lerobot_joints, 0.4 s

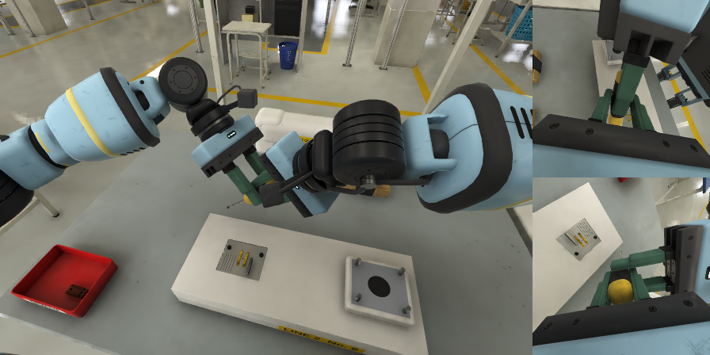R joints 112 28 -88 118 -110 58 -53, 448 41 212, 33 56 -76, 39 66 65, 29. L joints 97 33 -71 92 121 -81 118, 449 43 212, -37 -62 -69, -87 50 1, 33. Torso joints 460. Base. Head 6 45. Camera 161 8 530, 71 7 -70, 10 -99 0
{"right_j1.pos": 111.7, "right_j2.pos": 28.1, "right_j3.pos": -88.0, "right_j4.pos": 118.5, "right_j5.pos": -110.3, "right_j6.pos": 57.9, "right_j7.pos": -52.7, "right_grip.pos": 26, "left_j1.pos": 97.4, "left_j2.pos": 32.7, "left_j3.pos": -71.0, "left_j4.pos": 92.2, "left_j5.pos": 121.2, "left_j6.pos": -80.6, "left_j7.pos": 118.2, "left_grip.pos": 30, "t1.pos": 460.2, "forward.pos": 0.0, "left.pos": 0.0, "turn_left.pos": 0.0, "pan.pos": 5.8, "tilt.pos": 44.6}

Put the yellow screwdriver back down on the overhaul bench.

{"right_j1.pos": 111.7, "right_j2.pos": 28.2, "right_j3.pos": -88.0, "right_j4.pos": 118.3, "right_j5.pos": -109.9, "right_j6.pos": 57.6, "right_j7.pos": -53.4, "right_grip.pos": 54, "left_j1.pos": 97.4, "left_j2.pos": 32.7, "left_j3.pos": -71.0, "left_j4.pos": 92.1, "left_j5.pos": 121.2, "left_j6.pos": -80.6, "left_j7.pos": 118.2, "left_grip.pos": 21, "t1.pos": 460.2, "forward.pos": 0.0, "left.pos": 0.0, "turn_left.pos": 0.0, "pan.pos": 5.8, "tilt.pos": 44.6}
